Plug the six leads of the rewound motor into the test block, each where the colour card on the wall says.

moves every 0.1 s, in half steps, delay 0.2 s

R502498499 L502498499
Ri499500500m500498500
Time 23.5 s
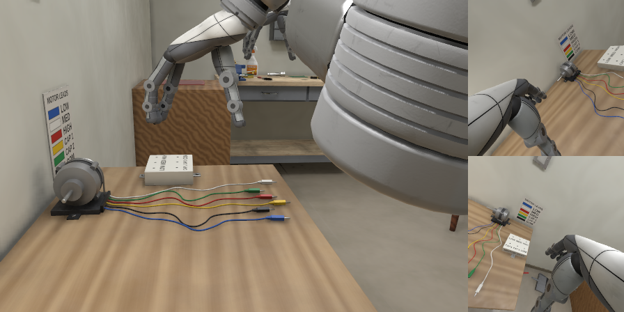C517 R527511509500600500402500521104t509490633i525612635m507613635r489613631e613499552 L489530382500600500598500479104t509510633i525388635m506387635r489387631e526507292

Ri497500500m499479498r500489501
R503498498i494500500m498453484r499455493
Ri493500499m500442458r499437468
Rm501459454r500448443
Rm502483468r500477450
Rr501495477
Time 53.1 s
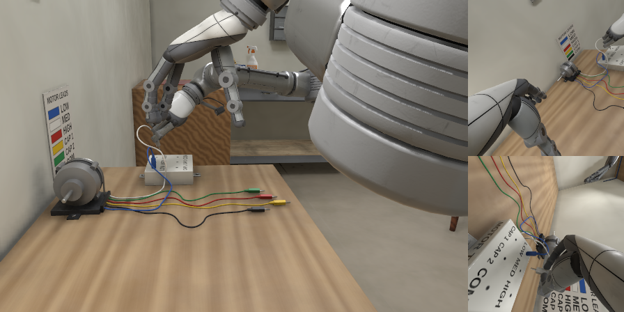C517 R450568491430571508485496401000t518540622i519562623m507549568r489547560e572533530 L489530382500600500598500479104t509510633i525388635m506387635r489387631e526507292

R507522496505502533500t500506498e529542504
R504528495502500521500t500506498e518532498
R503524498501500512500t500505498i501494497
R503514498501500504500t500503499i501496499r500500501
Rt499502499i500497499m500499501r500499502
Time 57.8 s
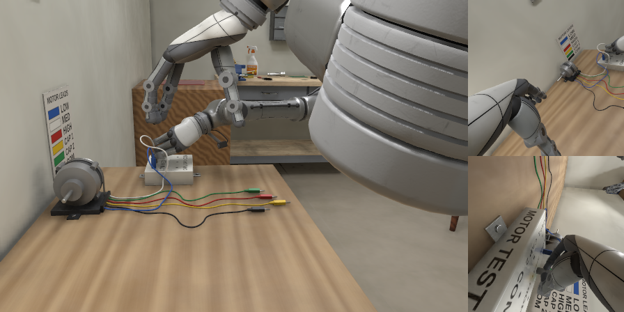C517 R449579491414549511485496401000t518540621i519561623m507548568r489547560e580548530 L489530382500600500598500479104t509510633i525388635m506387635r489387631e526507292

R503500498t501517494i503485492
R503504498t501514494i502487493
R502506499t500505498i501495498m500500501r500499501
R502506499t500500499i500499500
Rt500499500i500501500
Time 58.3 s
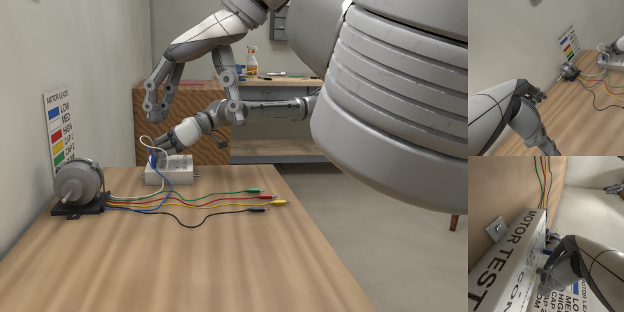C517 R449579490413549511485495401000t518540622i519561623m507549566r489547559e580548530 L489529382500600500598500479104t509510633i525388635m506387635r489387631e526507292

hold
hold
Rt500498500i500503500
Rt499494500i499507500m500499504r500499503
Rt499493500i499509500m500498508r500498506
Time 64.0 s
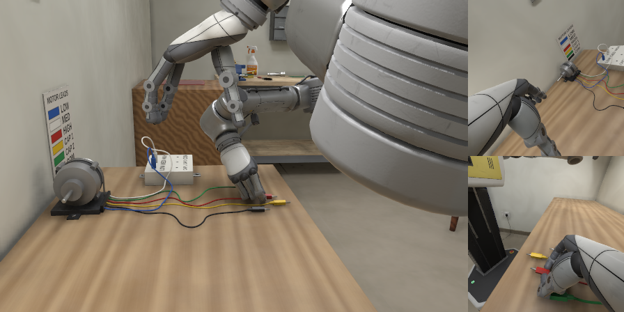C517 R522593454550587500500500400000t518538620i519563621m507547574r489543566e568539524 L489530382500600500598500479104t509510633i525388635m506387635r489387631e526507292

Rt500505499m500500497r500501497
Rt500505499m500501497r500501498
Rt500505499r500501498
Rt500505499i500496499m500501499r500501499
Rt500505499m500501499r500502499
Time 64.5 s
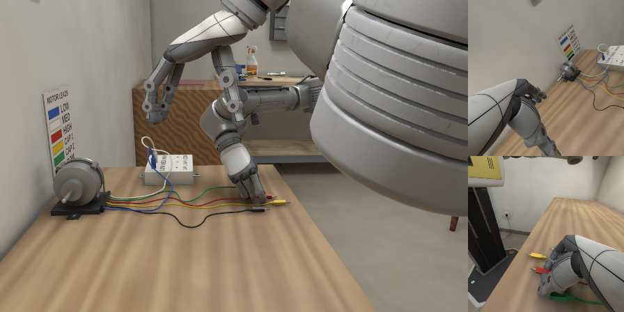C517 R522593454550587500500500400000t518539621i520562622m507547569r489545561e567539524 L489530382500600500598500479104t509510633i525388635m506387635r489387631e526507292

Rt500505499
Rt500502499i501498499r499500500
Rt500499500i501500500m500499501r500499501
Ri500501500
Rt500499500
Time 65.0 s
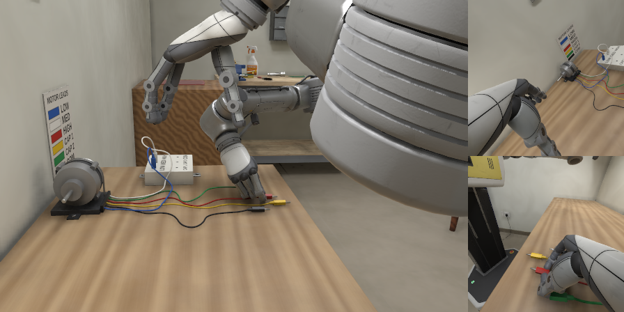C517 R522593454550587500500500400000t518539621i519562622m507548568r489546560e567539524 L489530382500600500598500479104t509510633i525388635m506387635r489387631e526507292

Rt500498500i500501499
Rt500497501i500502500
Rt500496501i500503500
Rt499496501
R501490502t499496501i500501500
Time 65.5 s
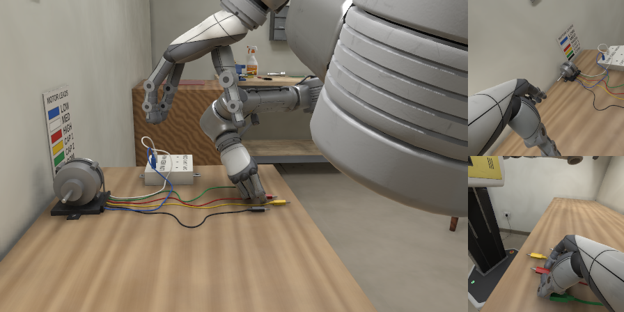C517 R522593453550587500500500400002t518538620i519565622m507547569r489546561e567539524 L489530382500600500598500479104t509510633i525388635m506387635r489387631e526507292

R497476502t499496501e488482496
R488468501m500500502r500499501
R480468499i499501501m500499506r500498505
R484478498t500499501i499502502m500500507r500498507
Ri499502501m500500507r500499506
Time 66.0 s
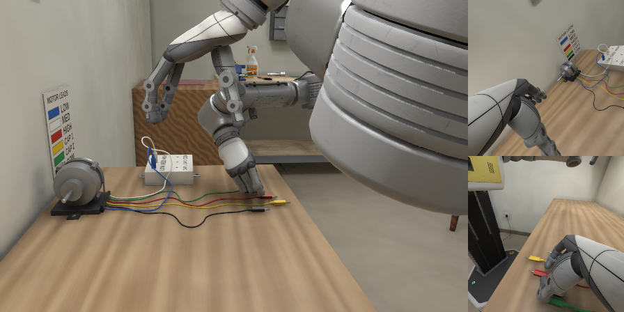C517 R520589454550587500500500400007t517533621i519567622m507547570r489545562e566536524 L489530382500600500598500479104t509510633i525388635m506387635r489387631e526507292

Rm500500505r500500505
Ri500501500m500500504
Rr500500502
hold
R507500500
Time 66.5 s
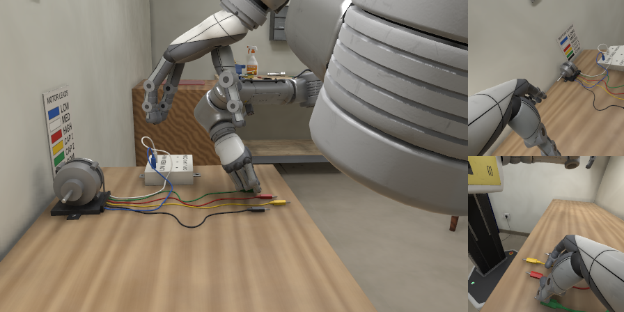C517 R518587454550587500500500400009t517532622i518569623m507547579r489544570e565535523 L489530382500600500598500479104t509510633i525388635m506387635r489387631e526507292

R529504500500498500500
R542512498500496500500
R533524499
R512528499500498500500
R490518499
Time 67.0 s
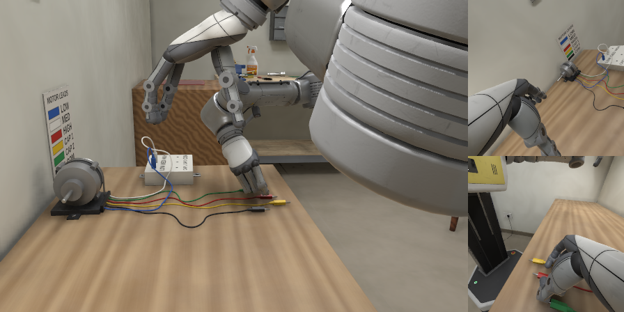C517 R523588454550587501501500400009t517532622i518569623m507547580r489543571e567536525 L489530382500600500598500479104t509510633i525388635m506387635r489387631e526507292

R480506499
R488504501
R501506502500500500500
Rt500499500
R506504501t500500501
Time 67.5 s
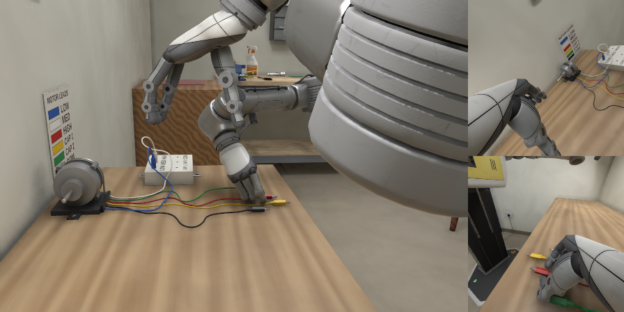C517 R522593454550587501502500400009t517533622i518569623m507547580r489543571e566538523 L489530381500600500598500479104t509510633i525388635m506387635r489387631e526507292

Rt500503501i500497501
Ri500496501
Rt501504501
Rt501504500i500495500
Rt501505500i501495500
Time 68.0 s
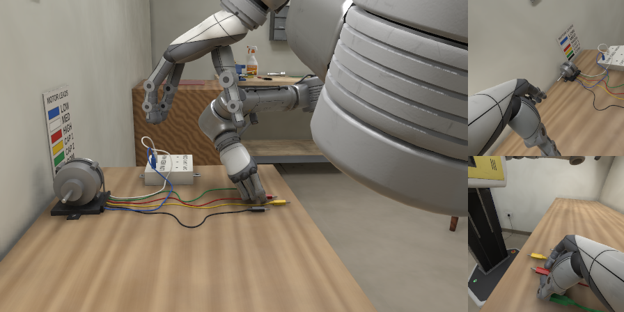C517 R522593454550587501502500400005t517535622i519566624m507547580r489543571e567538523 L489530381500600500598500479104t509510633i525388635m506387635r489387631e526507292

Rt501504500
Rt500501500i500499500
Rt500503499i500497498m500500499r500500499
Rt500506498i500494497m500500496r500500497
Rt501507498
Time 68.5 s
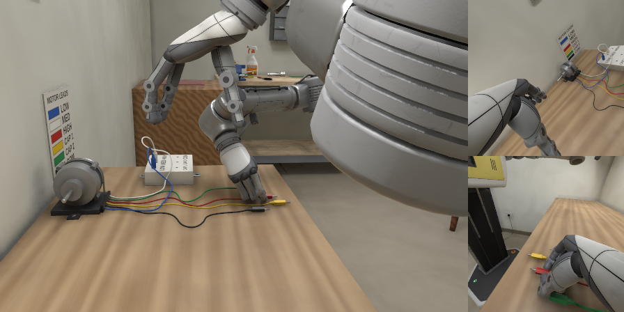C517 R522593454550587501502500400000t518538622i519563624m507547580r489543571e567538523 L489530382500600500598500479104t509510633i525388635m506387635r489387631e526507292

Rt500507498m500500496r500500497
Rt500507498m500500497r500500497
R503502501t500506498m500500497r500500497
Rt500506498m500500497r500500497
hold
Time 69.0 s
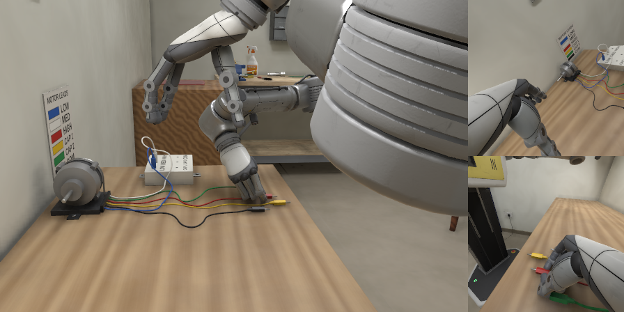C517 R522593454550587501502500400000t518539621i519562623m507547574r489544566e567538523 L489530382500600500598500479104t509510633i525388635m506387635r489387631e526507292

R501482502t500506499i501494498m500500497r500501497
R498456504499500503500
R480436516501502512500t500504499i501495498m500500497r500501498
R455434533501504523500t500502499i500498499m500501498r500502499e497454514
R436438545501504533500t500502499m500501500r500501500
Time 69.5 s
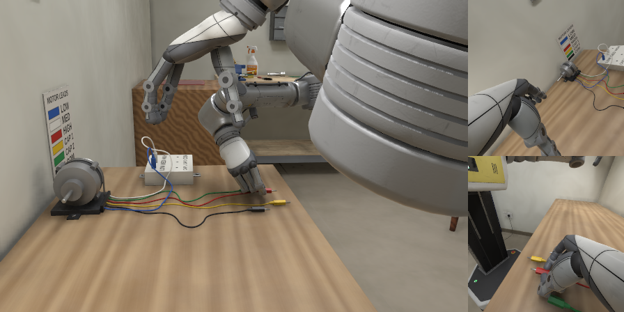C517 R521588454549587501502500400000t518539622i519562623m507547570r489544562e567537524 L489530382500600500598500479104t509510633i525388635m506387635r489387631e526507292

R429446552501506538500m500501502r500500501
R426452555501506540500m500500503r500499502
R426456555501506540500t500503499i501497498
R426458552502504539500t500504499i501496498
R426464552502506539500i501495498m500500499r500501499
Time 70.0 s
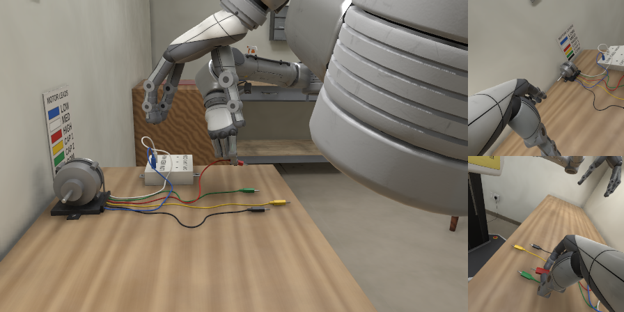C517 R502574467520598500497501400000t518539622i519563623m507548571r489545563e568527528 L489530382500600500598500479104t509510633i525388635m506387635r489387631e526507292

R426472552501506540500t500505499i501494498m500501498r500501498e501488504
R426478552501506540500t500506498i501494497m500501497
R425484553502506542500t500507498i501494497r500501498
R426492552502506542500t500507498
R425500553502506542500t500507498i501493497
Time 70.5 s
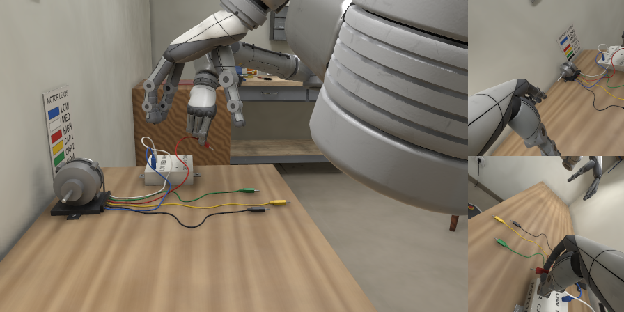C517 R483566480488599501492500400000t518539622i519562623m507549569r489546562e570523531 L489530382500600500598500479104t509510633i525388635m506387635r489387631e526507291

R425504553503506541500t500507498
R426508552502506539500
R428510551501506540500e491526487
R434512545502506542500
R446514538505506543500
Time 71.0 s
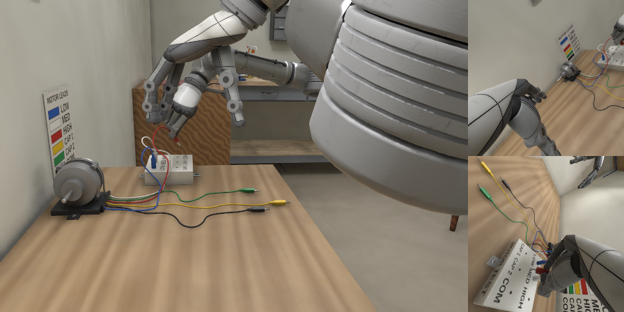C517 R459566495452588504487497401000t518539622i519562623m507549568r489547560e570528530 L489530382500600500598500479104t509510633i525388635m506387635r489387631e526507291

R467516522505504543500
R487518509505502543500
R499520498505502540500
R502520496506502537500
R504522495503502529500
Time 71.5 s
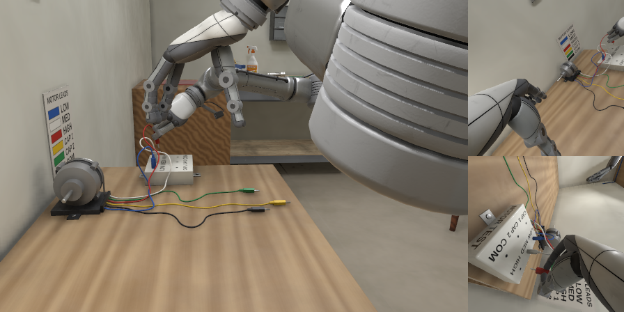C517 R448569503424564509485496401000t518540622i519562623m507549568r489547560e574537530 L489530382500600500598500479104t509510633i525388635m506387635r489387631e526507291

R505528497503500519500t500506498m500500499
R503522498501500509500t500504499i501496499
Rt500502499i500497499m500500501r500499501
Rm500499503r500499502
Rr500499503
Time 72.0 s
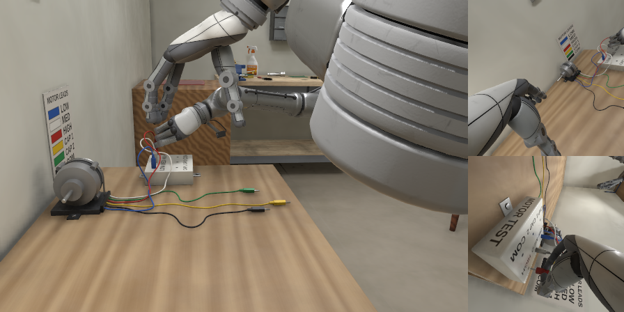C517 R448574502414549511485495401000t518539622i519563624m507549568r489547560e581548530 L489530382500600500598500479104t509510633i525388635m506387635r489387631e526507291

Rt500503499m500499503
hold
R503500501
R504502502
R504508499
R503508498
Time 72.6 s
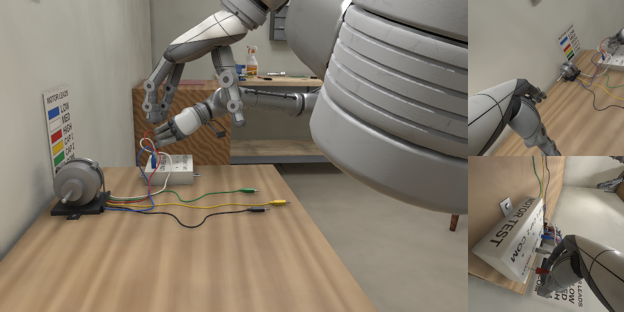C517 R448574502414549511485495401000t518539622i519563624m507547572r489545563e581548530 L489530382500600500598500479104t509510633i525388635m506387635r489387631e526507291

R501506497
R502504499
Rr500500501
Rt500504499i501496498
Rt500503499
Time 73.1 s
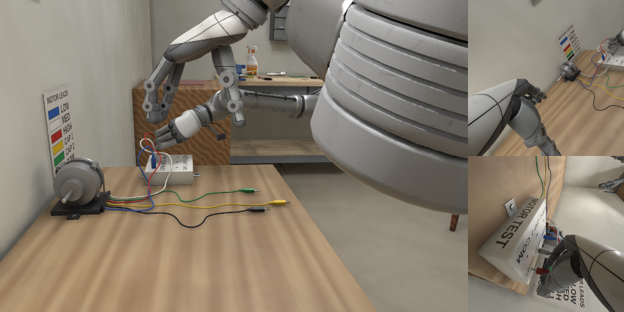C517 R448576502414549511485495401000t518539622i519562624m507547572r489545563e581549530 L489530382500600500598500479104t509510633i525388635m506387635r489387631e526507291

hold
Rt500505498i501495498
Rt501511496i502490495
Rt501519493i503483491m500500499r500500499
R502502499t503526488i505475484m500501498r500500498
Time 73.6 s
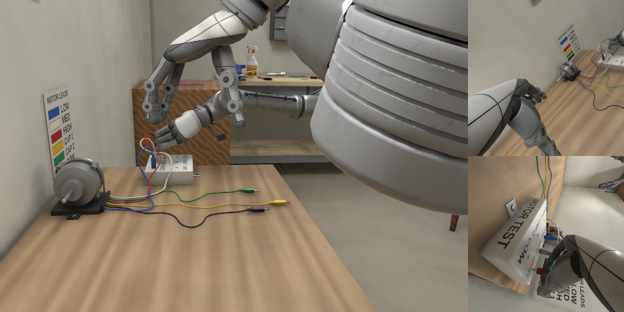C517 R448577502414549511485495401000t518539622i519562623m507547572r489545564e581549530 L489530382500600500598500479104t509510633i525388635m506387635r489387631e526507291

R502508499t503528486i505473481r500501497
R502514499t503528486m500501498
R502516499t503528486m500500498
R502516499t503528485i506474482r500500499e492502496
R502520499t503528486
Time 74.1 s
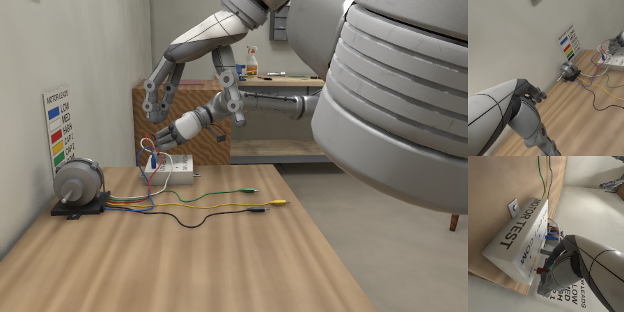C517 R448578502414549511485495401000t518540621i519561622m507548570r489546561e581550529 L489530382500600500598500479104t509510633i525388635m506387635r489387631e526507292

R502522499t503528486i506474483
R502526499t503528486
R502522499t503529486
Rt503529486
Rt503529486
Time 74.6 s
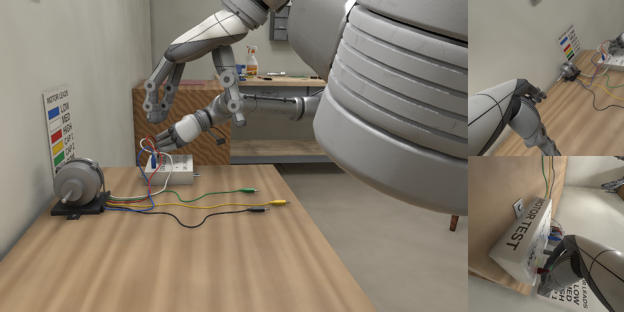C517 R448579503413549511485495401000t518540621i519561622m507548568r489546561e581550529 L489530382500600500598500479104t509510633i525388635m506387635r489387631e525507292

Rt503529486
Rt503529486
R502514499t503529486
R502508499t503529486
R502500499t503529486
R503494498t503529486
R503494498t503529486
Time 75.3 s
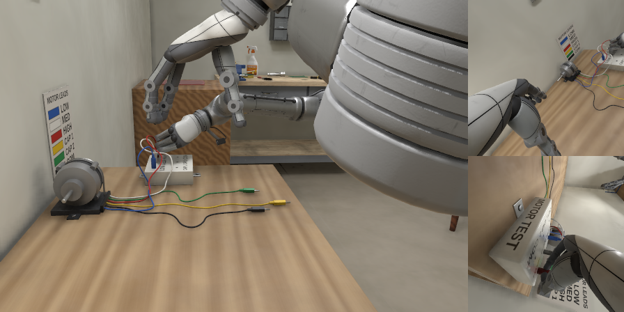C517 R448579502413549511485495401000t518540621i519561622m507548568r489546561e580550529 L489530382500600500598500479104t509510633i525388635m506387635r489387631e525507292

R503494498501500502500t503528486i506475483m500501499
Rt502522489i504479487r500501499
Rt501517493i503484491m500501498r499501498
Rt501516494i503485492
R502500499t502520491i503481488r499500500
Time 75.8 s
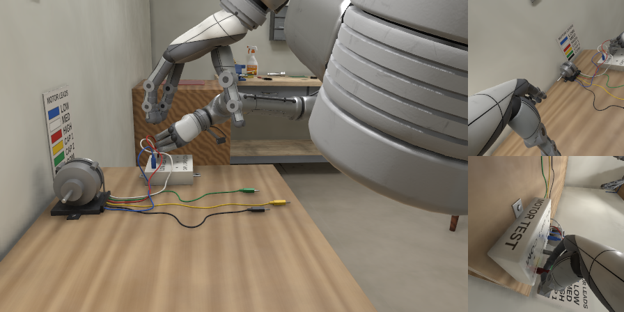C517 R448579502414549511485496401000t518540621i519561623m507549568r489547560e581549530 L489530382500600500598500479104t509510633i525388635m506387635r489387631e526507292

R502506499t502519492i502481489m500500501r500500501
R502506499t501508497i501492496
R502506499t500499500i502500500m500500501r500500499
Ri502501500m500500499r500500499
Ri501501500m500500499
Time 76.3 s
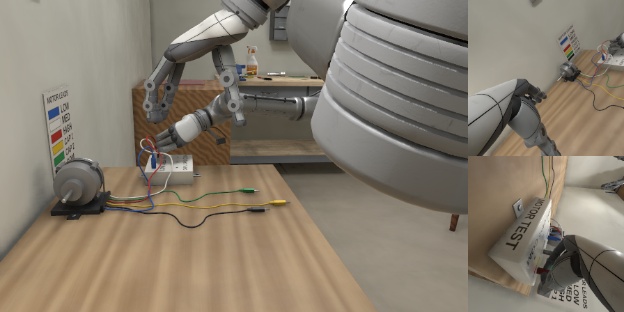C517 R448579502413549511485495401000t518540622i519561623m507549567r488547560e581550529 L489529382500600500598500479104t509510633i525388635m506387635r489387631e526507292

Rt500500499i501501500
Rt500498500i501502500m500500501r500500501
Rt499494500i500506500m500499503r500499503
Rt499494500i498508500m500499506r501498505
R505496497t499496500i497509501m499499506r501499505
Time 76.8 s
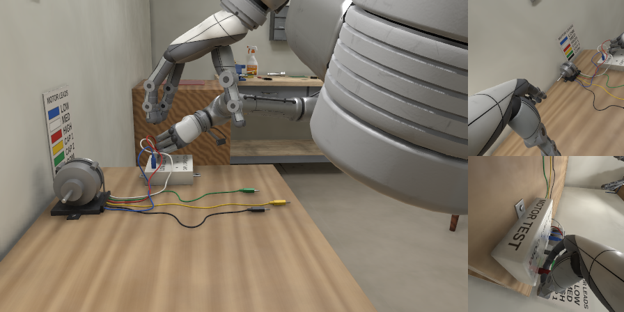C517 R448580503413549511485495401003t518538622i521563623m507549567r488547559e581550529 L489530382500600500598500479104t509510633i525388635m506387635r489387631e526507292

R519478492m499500506r500499506
R539460486501500497500i497508502m500500506r500499506
R556454476501500487500i497505501m500499506r500499505
R567460467500498476500i498500500r500499504
R566470458500496468500i500496500r500499502
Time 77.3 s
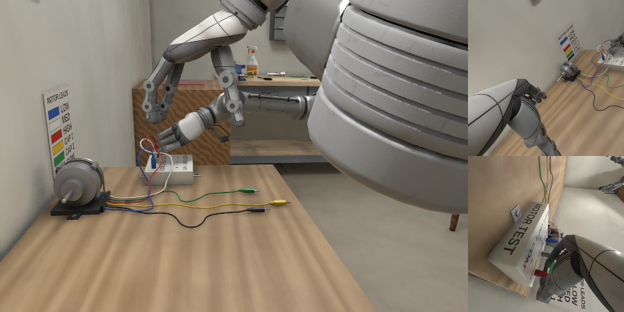C517 R452577502414550510486496401012t517532622i518572624m507548576r489545567e584549532 L489530382500600500598500479104t509510633i525388635m506387635r489387631e526507292

R561480452499494462500m500500501
R559484451499492460500i500497500
R559484451501492458500
R557484449501494458500
R557486449499494460500
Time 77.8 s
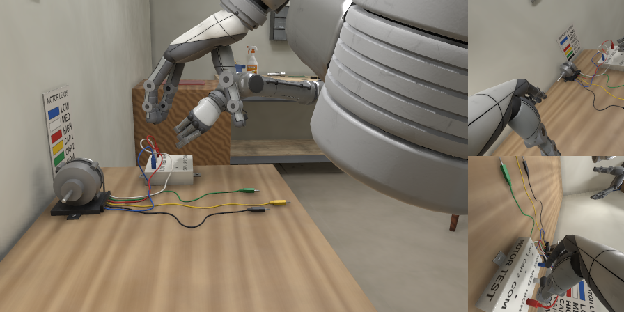C517 R468571491431572508488500401010t517532622i518570624m507547580r489544571e587539538 L489530382500600500598500479104t509510633i525388635m506387635r489387631e526507291

R557490449499494460500e467462491
R557492449501492458500e464468486
R557496449500492457500e463476481
R558500447498494458500
R555504446499494460500
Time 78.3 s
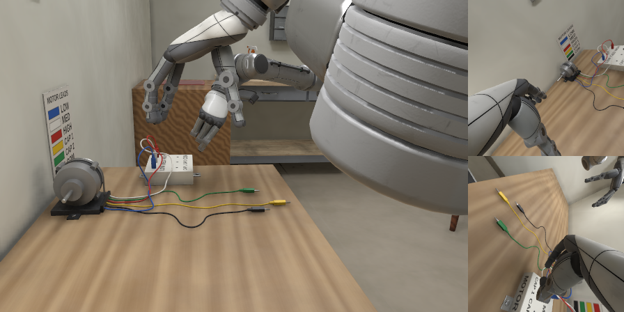C517 R484569478459591506494503400010t517532622i518570624m507547580r489544571e581529538 L489530382500600500598500479104t509510633i525388635m506387635r489387631e526507292

R555510446501492458500
R555512446501492458500
R556516443499494460500
R554520444499494460500
R555524446499494460500
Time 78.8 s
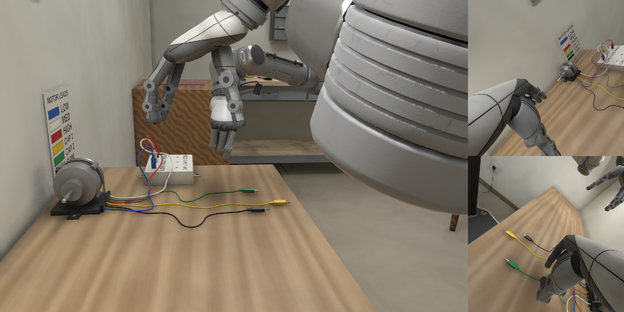C517 R498571466491599504501504400010t517532622i518570624m507547580r489544571e573527532 L489530382500600500598500479104t509510633i525388635m506387635r489387631e526507292

R555524446499494460500
R555524446500494461500
R553528450500494461500
R551534458500496464500e474524465
R542542477501496473500
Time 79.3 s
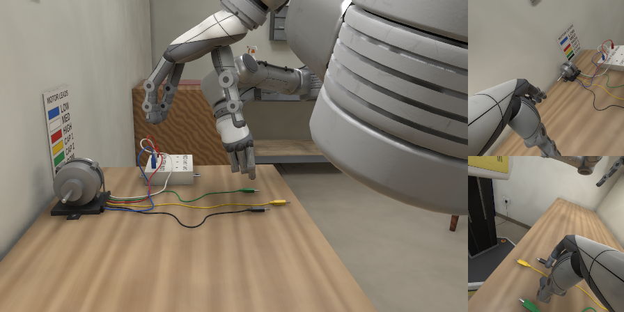C517 R515578450529595505508502400010t517532622i518570624m507547580r489544571e565531524 L489530382500600500598500479104t509510633i525388635m506387635r489387631e526507292

R532540493500498483500
R519526499499498491500
hold
R503500501500500500500
hold
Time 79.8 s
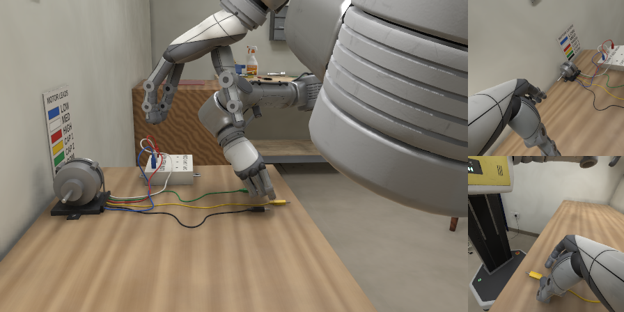C517 R525587444549587506512500401010t517532622i518570624m507547580r489544571e563537519 L489530382500600500598500479104t509510633i525388635m506387635r489387631e526507292

R504500502
R515510504500502500500
R523522506500504500500
R521528505500504500500
R512526504
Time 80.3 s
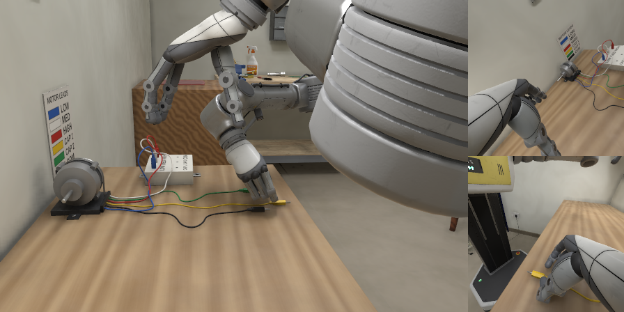C517 R527589445550587506511501401010t517532622i518570624m507547580r489544571e564538520 L489530381500600500598500479104t509510633i525388635m506387635r489387631e526507292

R506516501500502500500
R503506501
Rt500501500i500499500
Rt501504501i501496501
hold
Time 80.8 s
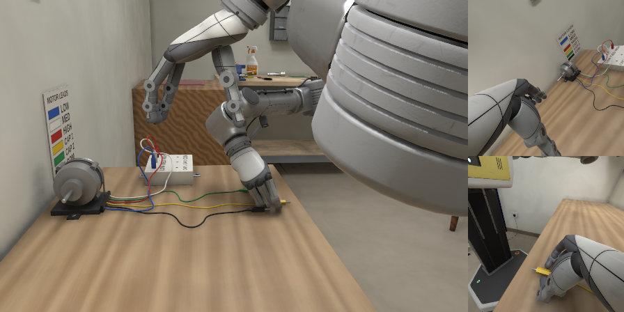C517 R529593445550587505509500400010t517532622i518569623m507547580r489543571e566541522 L489530381500600500598500479104t509510633i525388635m506387635r489387631e526507292

Rt500504501i500496501
Rt501504500i500495500
Rt501504500i500495500
Rt501504500i500495500
Rt500501500i500499500
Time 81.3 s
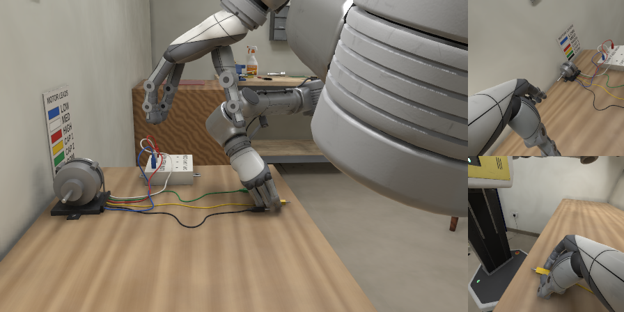C517 R529593445550587505509500400002t518537622i519563624m507547580r489543571e566541522 L489530381500600500598500479104t509510633i525388635m506387635r489387631e526507292

Rt500503499i500496498m500500498r500500499
Rt500506498i501494497m500500496r500500497
Rt500507498i501493497r500500497
Rt500507498m500500497r500500497
Rt500507498m500500497r500500497
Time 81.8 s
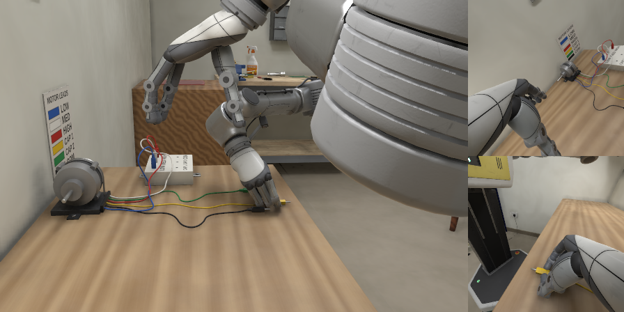C517 R529593445550587505509500400000t518539621i519562623m507547577r489543569e566541522 L489530382500600500598500479104t509510633i525388635m506387635r489387631e526507292

Rt500507498m500500497r500500497
Rt500506498m500500497r500501497
Rt500506498m500500497r500501497
R501484502
R499458503499500503500t500506499m500500497r500501497
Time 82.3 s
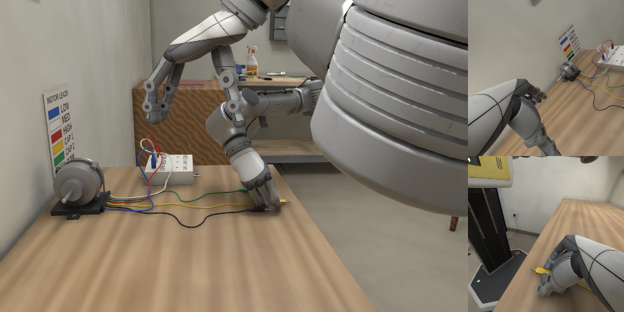C517 R529593445550587505509501400000t518539621i519561623m507547572r489544564e566541521 L489530382500600500598500479104t509510633i525388635m506387635r489387631e526507292

R483438511499502513500t500505499i501495498
R463432525500504524500t500503500i501497499m500501498r500501499
R447438536500506532500t500502499i501498499m500501500r500501501e506454523
R441444537500508536500t500502499i500498499m500500502r500500502
R439450539500508539500r500500502
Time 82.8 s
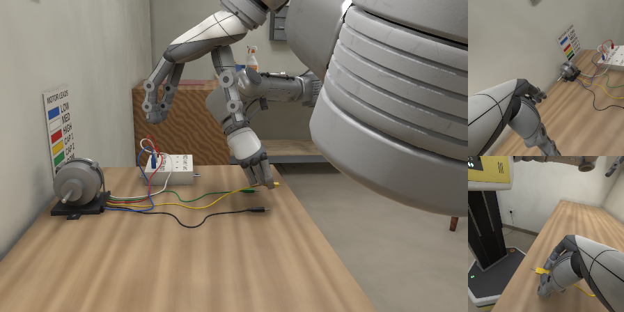C517 R523581449539592504507501400000t518538622i519562623m507548569r489545561e567535525 L489530382500600500598500479104t509510633i525388635m506387635r489387631e526507292

R439454539500508539500t500503499m500500502
R437460540501508540500r500500501
R437466540501508540500i501497499
R439470539501506540500t500504499i501496498
R439478539500506539500t500505499i501495498m500500499r500500499
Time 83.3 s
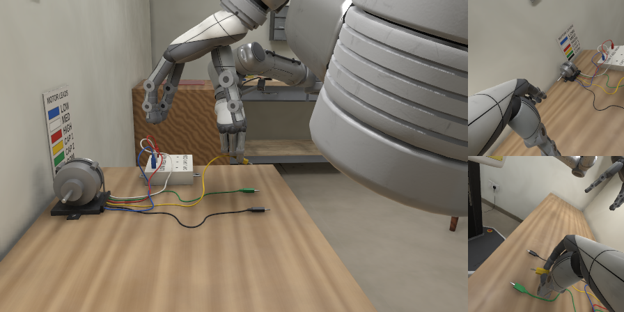C517 R505570459506600502499502400001t518538622i519562623m507548571r489545563e571526531 L489530382500600500598500479104t509510633i525388635m506387635r489387631e526507292

R438484537500508539500t500505499m500500498r500501498
R439492539499508542500t500506498i501494497m500501497
R439498539499508542500t500507498i501493497r500501498e519514511
R440504536501508540500t500506498
R438508537501508540500t500507498
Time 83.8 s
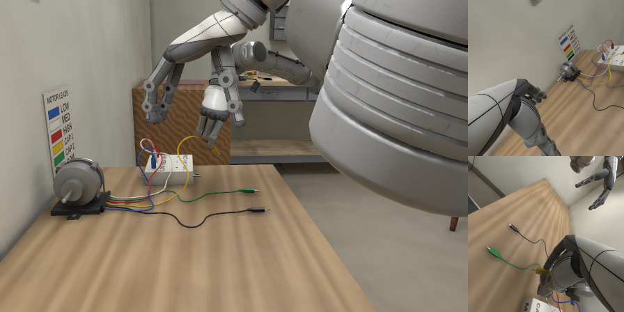C517 R487565469471596503492500400000t518539622i519562623m507549569r489546562e576527534 L489530382500600500598500479104t509510633i525388635m506387635r489387631e526507292

R438510537501508540500t500507498i501493497
R444512535501508540500
R456512527501506540500
R470516516502504542500
R484518506505504543500t500507498m500500499
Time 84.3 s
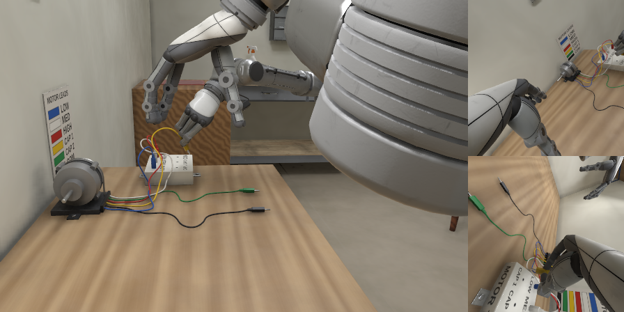C517 R470567479440580506485497401000t518539622i519562623m507549568r489547561e580533536 L489530382500600500598500479104t509510633i525388635m506387635r489387631e526507292

R499520498505502540500t500507498
R504520495505502540500t500507498
R506524494504502531500t500507498
R505530497503502519500t500507498
R503524498501500509500t500505498i501494497
